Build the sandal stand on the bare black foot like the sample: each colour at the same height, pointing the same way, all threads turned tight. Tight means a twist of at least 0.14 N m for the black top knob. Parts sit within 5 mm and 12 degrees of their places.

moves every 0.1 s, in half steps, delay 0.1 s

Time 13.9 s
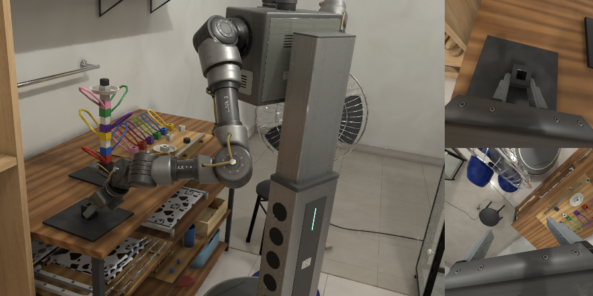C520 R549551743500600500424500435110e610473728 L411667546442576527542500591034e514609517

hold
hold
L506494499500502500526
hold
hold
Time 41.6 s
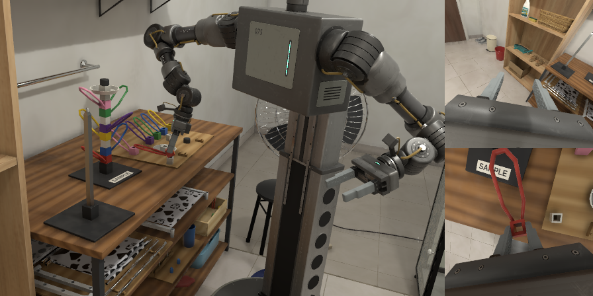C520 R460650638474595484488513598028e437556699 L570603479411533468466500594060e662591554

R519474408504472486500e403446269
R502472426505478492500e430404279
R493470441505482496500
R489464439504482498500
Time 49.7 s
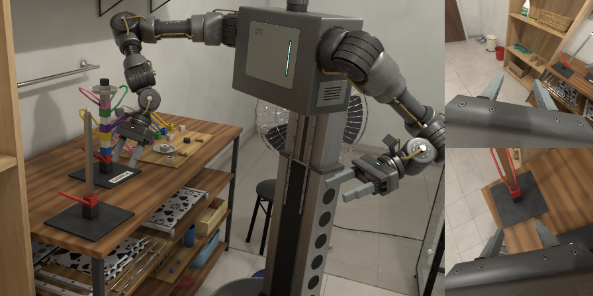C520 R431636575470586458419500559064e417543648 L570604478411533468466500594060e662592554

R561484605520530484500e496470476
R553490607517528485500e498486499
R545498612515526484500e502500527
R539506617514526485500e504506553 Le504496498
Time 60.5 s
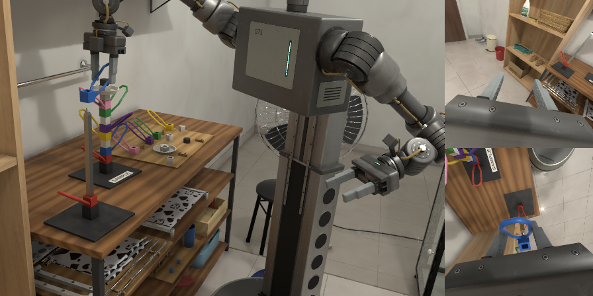C520 R419571563498600494591500459048e432486627 L570603479411533468466500594060e663591553

R500538500
R500542500
R500556500e487528491
R499576502e484538488
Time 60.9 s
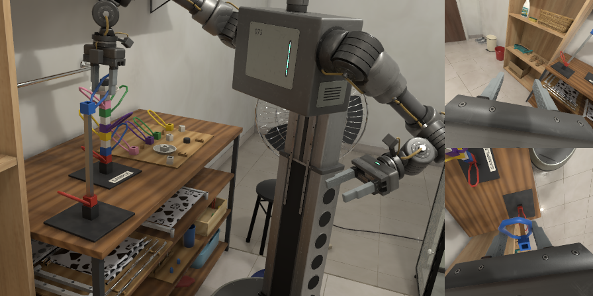C520 R418580563498600494591500459048e430491626 L570603479411533468466500594060e663591553

R500592500
R500602500
R499606502
R499610502
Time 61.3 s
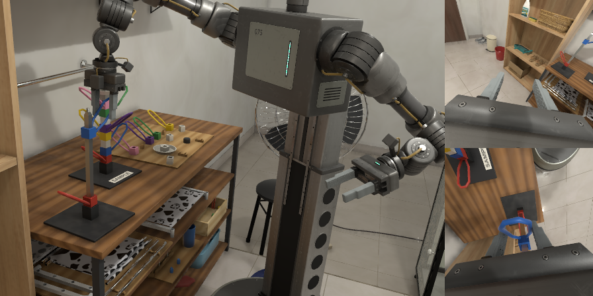C520 R418599563498600494591500459048e426501623 L570603479411533468466500594060e663591553

R500610500e486568477
R500608500e487578480
R500606500e486588489
R500604500
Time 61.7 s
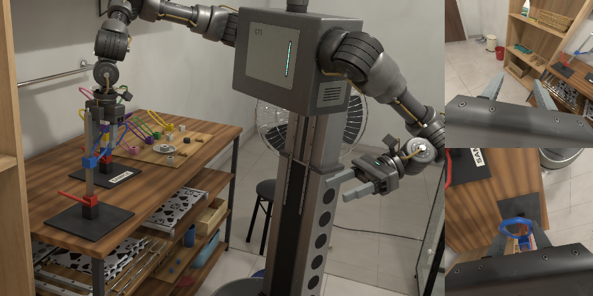C520 R418622563498600494591500459048e422516619 L570603478411533468466500594060e663591553

R500592500
R500576500
R500552500
R502532501
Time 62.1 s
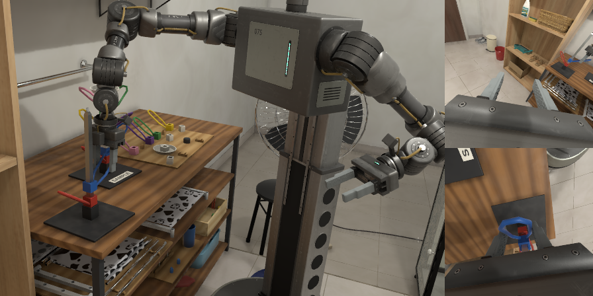C520 R418640563498600494591499459048e421532617 L570603479411533468466500594060e663591553

R502514501
hold
hold
R500500500502500501516
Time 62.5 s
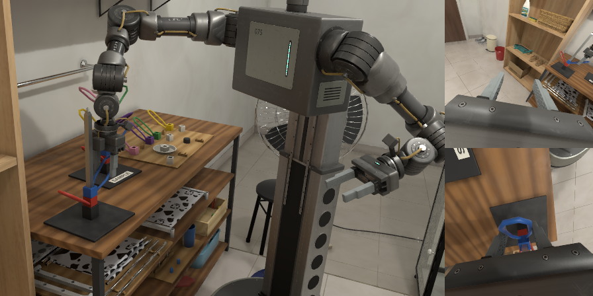C520 R418642563497600494591500459048e421535616 L570603479411533468466500594060e663591553

hold
hold
hold
R500494500500500500473
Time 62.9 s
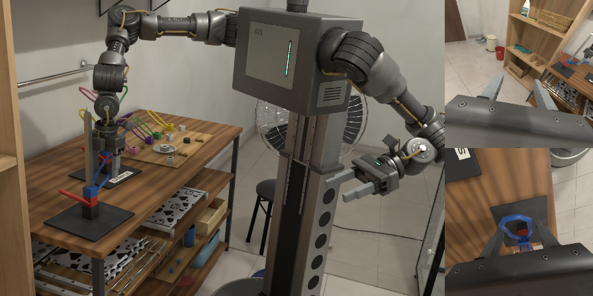C520 R418642563497600494591500459064e421535616 L570603479411533468466500594060e663591553

R501468503
R506440509
R524428529502498501500e495438530
R544434557506494502500e495442537
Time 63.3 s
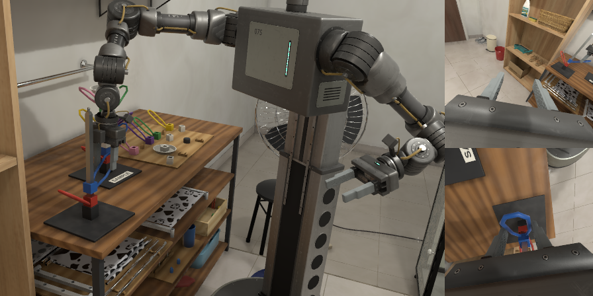C520 R419635563496600494591501459048e421531618 L570604478411533468466500594060e663591553

R568458586511490502500e490474553
R577482602512490503500
R579504607512488503500
R575518609514486500500
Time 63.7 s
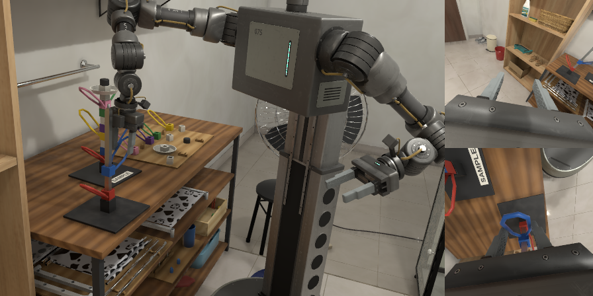C520 R431627578492600498593506463048e419525627 L570604478411533468466500594060e663591553

R572528610517486499500
R571534612516484501500
R568542620517484499500e497536508
R570552621516482494500e496544514
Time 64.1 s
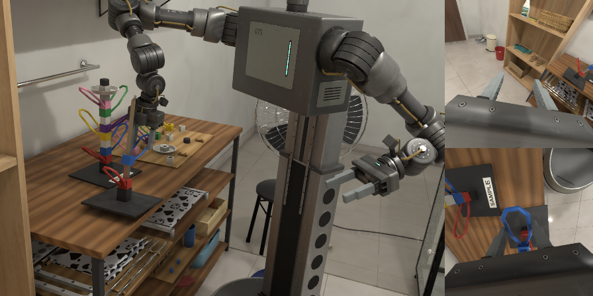C520 R442630597486599502595514471049e418527633 L570604478411533468466500594060e663591553

R568558631527480484500e493554519
R560556629528480482500
R549552636526480481500
R536548637522478483500
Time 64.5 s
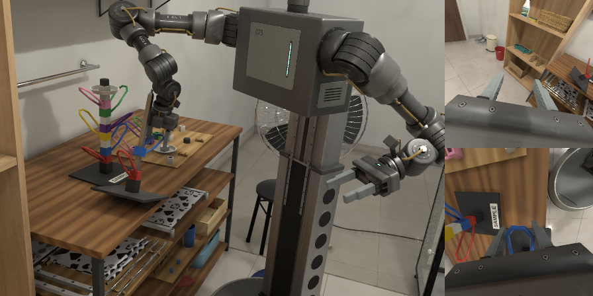C520 R451637619486598511597516482050e417534637 L571604478411533468466500594060e663591553

R518540635519480486500e508554621
R507526619515482491500e512540626
R504514571509490494500e513518580
Re505502525
